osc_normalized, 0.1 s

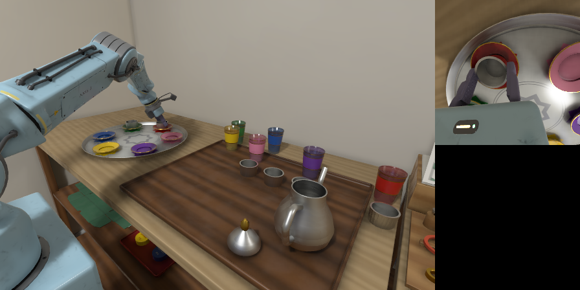R 697 376 41, 43 -9 -90, -21 -98 0, 52. Base. Camera 104 -438 346, 70 60 -39, 65 -76 0

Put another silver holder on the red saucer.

[0.000, 0.000, -0.005, 0.000, 0.000, 0.000, -0.78, 0.000, 0.000, 0.000]
